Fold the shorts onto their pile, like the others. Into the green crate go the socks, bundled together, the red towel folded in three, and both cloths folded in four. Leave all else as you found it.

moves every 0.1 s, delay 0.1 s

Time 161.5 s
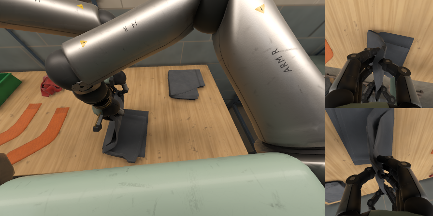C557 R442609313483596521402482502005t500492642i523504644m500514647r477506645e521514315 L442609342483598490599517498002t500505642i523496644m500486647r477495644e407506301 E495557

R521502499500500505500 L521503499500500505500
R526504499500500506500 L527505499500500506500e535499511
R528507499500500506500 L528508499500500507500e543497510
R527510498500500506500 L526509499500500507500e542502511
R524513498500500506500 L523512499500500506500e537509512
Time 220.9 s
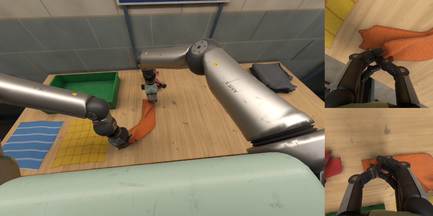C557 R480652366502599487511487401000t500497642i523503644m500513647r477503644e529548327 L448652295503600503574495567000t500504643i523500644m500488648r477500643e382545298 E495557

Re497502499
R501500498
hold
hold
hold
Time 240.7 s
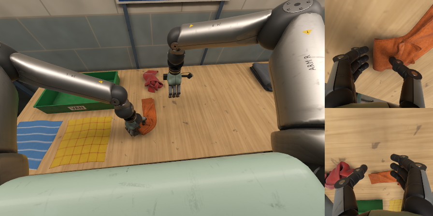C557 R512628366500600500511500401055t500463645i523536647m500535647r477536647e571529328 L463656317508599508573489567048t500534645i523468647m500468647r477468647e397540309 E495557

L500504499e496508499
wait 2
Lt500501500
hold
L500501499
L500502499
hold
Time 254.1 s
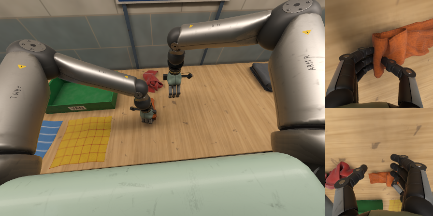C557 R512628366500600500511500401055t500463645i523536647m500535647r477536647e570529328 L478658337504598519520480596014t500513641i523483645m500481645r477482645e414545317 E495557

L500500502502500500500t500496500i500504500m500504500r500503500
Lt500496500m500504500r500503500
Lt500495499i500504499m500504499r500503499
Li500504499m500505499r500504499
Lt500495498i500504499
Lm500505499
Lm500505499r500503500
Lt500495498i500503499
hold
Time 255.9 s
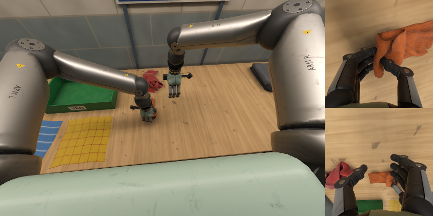C557 R512628366500600500511500401055t500463645i523536647m500535647r477536647e570529328 L478656338503599516518484597009t500510642i523488645m500484646r477487645e415544317 E495557

L499482506487494502500t500494498
L499479508487493502500i500503499
L498478512490492501500t500494498r500503499
L497479516494492500500m500507498
L496481519495492500500t500494498
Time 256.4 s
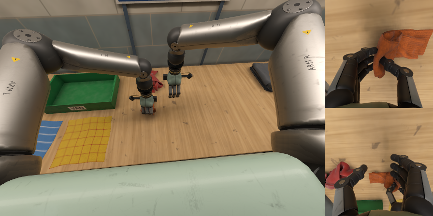C557 R512628365500600500511500401055t500463645i523536647m500535647r477536647e570529327 L477646343500600495505505600008t500510642i523489645m500484646r477487645e418540317 E495557

L496483521495491500500r500503499
L495487523495491501500i500503499
L494492525495491500500t500493497
L495497526495491500500r500503499
L494500526494490500500
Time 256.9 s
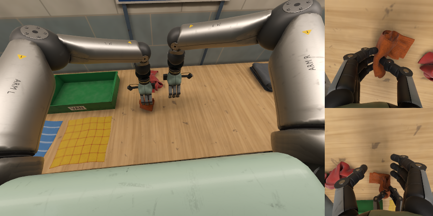C557 R512628365500600500511500401055t500463645i523536647m500535647r477536647e570529327 L474639356502599485489516598008t500509642i523489645m500484646r477488645e423538318 E495557

L495506525494490499500
L495512522495490499500
L495519517495490499500
L497522512494490498500
L498518506496492498500m500508498e529526500
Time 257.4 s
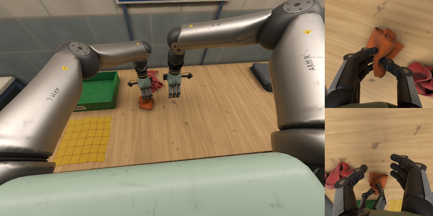C557 R512628365500600500511500401055t500463645i523536647m500535647r477536647e570529327 L472646368508596473471528592008t500509642i523489645m500484647r477488645e439547320 E495557

L499511502499495499500
L498505499500497500500
L499501498
hold
Lr500504499
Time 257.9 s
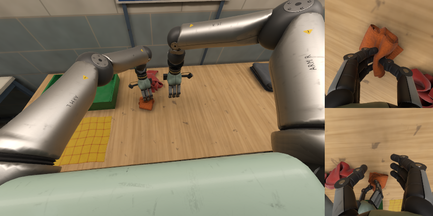C557 R512628365500600500511500401055t500463645i523536647m500535647r477536647e570529327 L472650370511595471465531589007t500509642i523489645m500484647r477488645e447554320 E495557

hold
hold
L499499496i500503499
L499499495
hold
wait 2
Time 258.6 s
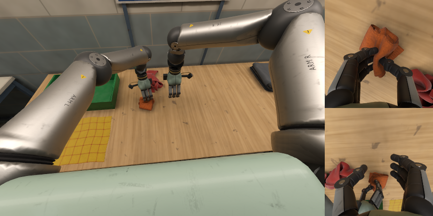C557 R512628365500600500511500401055t500463645i523536647m500535647r477536647e570529327 L472651369511595471465531589007t500509642i523490645m500484647r477489645e446554320 E495557

hold
L499499497501500500500t500494498i500502500r500503499
L499500498503501501500t500499500i500499500m500505498r500500501
L498501499505502502500t500508502i500493501m500499499r500494501
L498501500507502503500i500495502m500501500r500497501
L498501502507501503500t500511502i500493501m500497500r500494500
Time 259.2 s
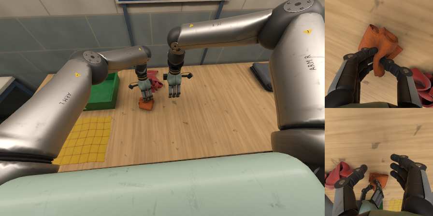C557 R512628365500600500511500401055t500463645i523536647m500535647r477536647e570529327 L471651369509596475466527590010t500511643i523488645m500484647r477487646e442553320 E495557

L498501503507502503500i500498501m500499500r500498500
L499501503508503503500t500507501i500495500m500496500r500495500
L499500503509502502500t500502500i500498500m500498500r500498500
L499500503509503502500t500504500i500495500m500496500r500495500
L498500505509503502500t500501500i500498500m500498500r500498500
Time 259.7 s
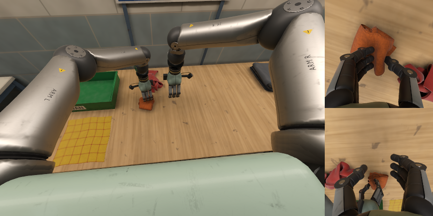C557 R512628365500600500511500401055t500463645i523536647m500535647r477536647e570529327 L471652372503599489469511594024t500522645i523480647m500480647r477481646e434550320 E495557

L496499511510502502500t500504500i500496500m500495500r500495500
L495497516510502503500t500501500i500499500m500498500r500499500
L496494514506502502500t500505500i500496500m500496500r500496500
L498491509t500502500i500499500m500499500r500499500
L499489505500502500500t500505500i500496500m500496500r500496500
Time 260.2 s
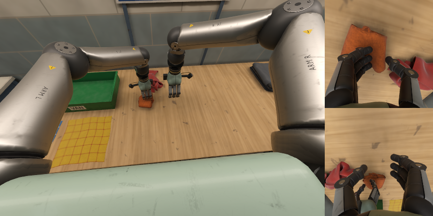C557 R512628365500600500511500401055t500463645i523536647m500535647r477536647e570529327 L469651379498600505473495596032t500525645i523476647m500476647r477476647e431547320 E495557

L499488502499502500500t500501500i500499500m500499500r500499500
L500489500499502499500t500504500i500496500m500496500r500496500
L500491498499502499500t500501500i500499500m500499500r500499500
L500491494499502500500t500504500i500496500m500496500r500495500
L501490490499502500500t500501500i500499500m500499500r500499500
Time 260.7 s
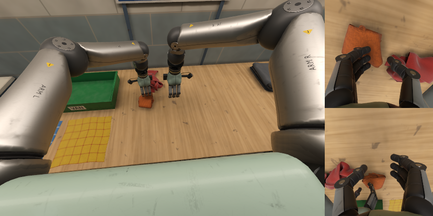C557 R512628365500600500511500401055t500463645i523536647m500535647r477536647e570529327 L469646381499600504476496597040t500529645i523472647m500472647r477472647e432545320 E495557

L502490488499503500500t500504500i500496500m500496500r500496500
L502491486499503500500t500501500i500499500m500499500r500499500
L502492484499502500500t500504500i500496500m500496500r500496500
L502492484499502500500t500501500i500499500m500499500r500499500
L502493485499502500500t500504500i500496500m500496500r500496500
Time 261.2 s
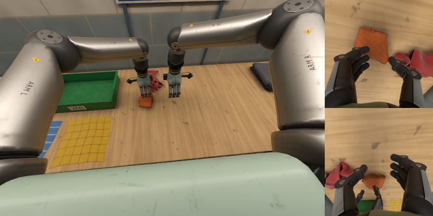C557 R512628365500600500511500401055t500463645i523536647m500535647r477536647e570529327 L470641375499600502481498598046t500532645i523469647m500469647r477469647e427540319 E495557

L503493486499503499500t500502500i500499500m500499500r500499500
L502494488499503499500t500505500i500496500m500496500r500496500
L501495490499502500500t500502500i500499500m500499500r500499500
L501496492t500504500i500496500m500496500r500496500
L500497494499501500500t500501500i500498500m500499500r500499500
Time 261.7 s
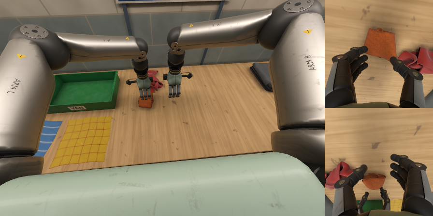C557 R512628365500600500511500401055t500463645i523536647m500535647r477536647e570529327 L471638368500600501485499599053t500536645i523466647m500465647r477465647e423538318 E495557

L500497494t500504500i500495500m500496500r500496500
L500497494t500502500i500499500m500499500r500499500
L500497495t500505500i500496500m500496500r500496500
L500497495500501500500t500502500i500499500m500499500r500499500
L500497496t500504500i500496500m500495500r500495500
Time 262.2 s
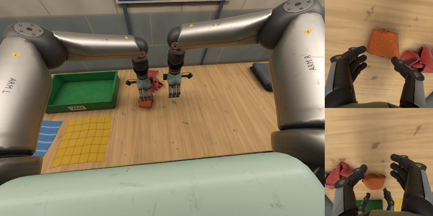C557 R512628365500600500511500401055t500463645i523536647m500535647r477536647e570529327 L472637366500600500486500599060t500540645i523462647m500462647r477462647e422537317 E495557

L500498496t500501500i500499500m500498500r500498500
L500498496500501500500t500504500i500496500m500495500r500495500
L500498496t500502500i500498500m500499500r500499500
L499498496t500505500i500495500m500496500r500496500
L499498497t500502500i500498500m500499500r500499500
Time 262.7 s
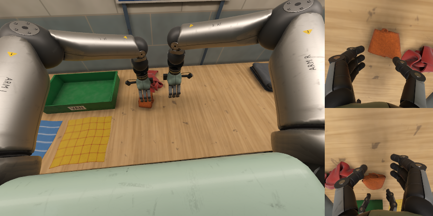C557 R512628365500600500511500401055t500463645i523536647m500535647r477536647e570529327 L472636364500600500488500599068t500543645i523458647m500458647r477458647e421536317 E495557

L499498498500501500500t500505500i500496500m500496500r500496500
Lt500502500i500499500m500498500r500498500
Lt500505500i500496500m500495500r500495500
L500499498t500507500i500493500m500493500r500493500
Lt500510500i500490500m500490500r500490500
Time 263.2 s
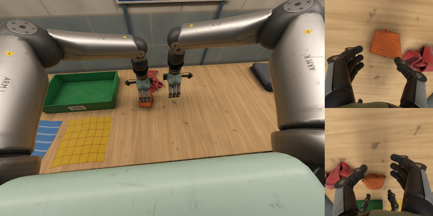C557 R512628365500600500511500401055t500463645i523536647m500535647r477536647e570529327 L471635364500600499489501599076t500548645i523454647m500454647r477454647e421535317 E495557

Lt500511500i500489500m500489500r500489500
Lt500512500i500489500m500489500r500489500
Lt500512500i500489500m500489500r500489500
Lt500510500i500489499m500489499r500489499
Lt500509499i500492499m500492499r500492499
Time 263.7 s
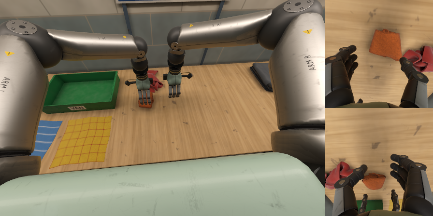C557 R512628365500600500511500401055t500463645i523536647m500535647r477536647e570529327 L471635363500600499489501599107t500563645i523438647m500438647r477438647e420535317 E495557

L500499500t500507500r500495500
Lt500504500
Li500499500m500499500
hold
hold
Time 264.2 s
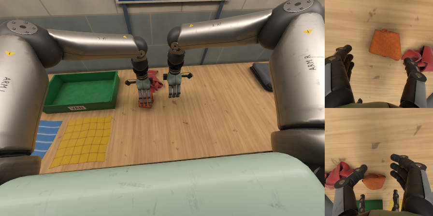C557 R512628365500600500511500401055t500463645i523536647m500535647r477536647e570529327 L471635364500600499489501599125t500572645i523430646m500430646r477429647e421535317 E495557

hold
L498503502t500501500i500499500m500499500r500499500
L495508504t500502500i500498500m500498500
L493515507t500503500i500497500m500497500r500498500
L491521508t500501500i500499500m500499500r500499500
L493526507t500501500i500499500m500499500r500498500
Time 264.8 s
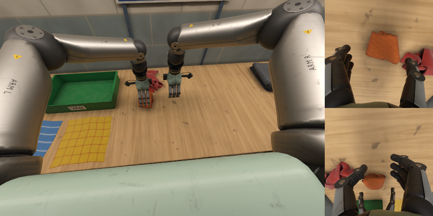C557 R512628365500600500511500401055t500463645i523536647m500535647r477536647e570529327 L469640367500600499489501599126t500575645i523427646m500427646r477427647e421538317 E495557

L495529504r500499500
L497531501501500500500
L498530500
L499522500
L500512499
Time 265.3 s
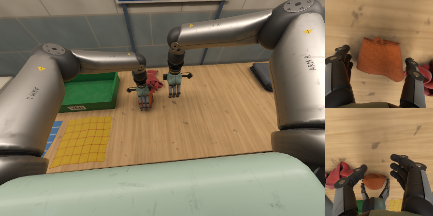C557 R512628365500600500511500401055t500463645i523536647m500535647r477536647e570529327 L467657369500600500489500599126t500576645i523426646m500426646r477426647e423548319 E495557

L500505499
L500501499
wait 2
Lt500498500i500502500m500502500r500502500
Lt500497501i500502501m500502501
Lt500494502i500504501m500504501r500503501
Lt500498500i500503500m500503500r500502500
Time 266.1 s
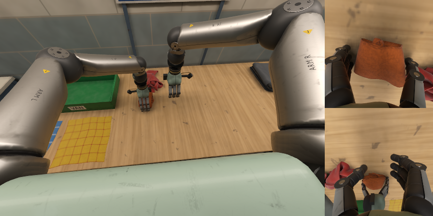C557 R512628365500600500511500401055t500463645i523536647m500535647r477536647e570529327 L467659369500600500489500599126t500573645i523428647m500428647r477428647e424551319 E495557

Li500501500m500501500r500501500
Lt500496501i500501501m500502501r500503501
Lt500500499i500500499m500501500r500501500
Lt500499500i500502500
Lt500502499i500499499m500499499r500499499
Lt500499499i500502500m500502499r500502499
Lt500498500i500501500m500501500r500501500
Lt500500499
Lt500498500i500503500m500502500r500503500
Li500501500m500502500r500501500
L499499499t500495502i500502501m500503501r500503501
Lt500499500i500501500m500501500r500501500
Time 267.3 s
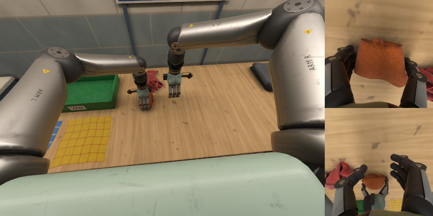C557 R512628365500600500511500401055t500463645i523536647m500535647r477536647e570529327 L467659369500600500489500599115t500567646i523434647m500435647r477434647e424551319 E495557

Lt500499500r500501500
L500499499t500496501i500503500m500502500r500502500
Lt500500499i500500499m500500499r500501499
Lt500498500i500501500m500501500r500501500
Lt500501499
hold
Lt500497500i500502500m500502500r500502500
Lt500492502i500504501m500504501r500505501
Lt500490502i500505501m500506501r500506501
Lt500491501i500505501
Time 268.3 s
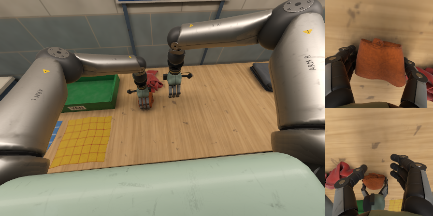C557 R512628365500600500511500401055t500463645i523536647m500535647r477536647e570529327 L467659369500600500489500599104t500561646i523439647m500439647r477439647e424551319 E495557

Lr500503500
Lt500496500i500503500m500503500r500503500
Lt500497500i500503500m500503500r500503500
Lt500496500i500503500m500504500r500503500
Li500503500m500504500r500504500
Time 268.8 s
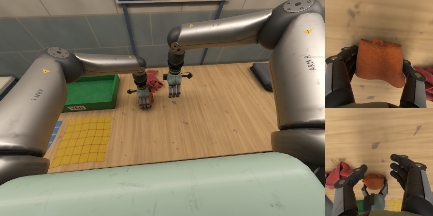C557 R512628365500600500511500401055t500463645i523536647m500535647r477536647e570529327 L467659369500600500489500599091t500553647i523445648m500444648r477444648e424551319 E495557

Lt500496499i500504499
Lt500496499m500503499r500504499
L499499499t500496499i500503499m500504499r500504499
Lt500495499i500504500m500504500r500504500
Lt500495499i500505500m500505500r500505500
Lt500495499i500505500m500505500r500505500
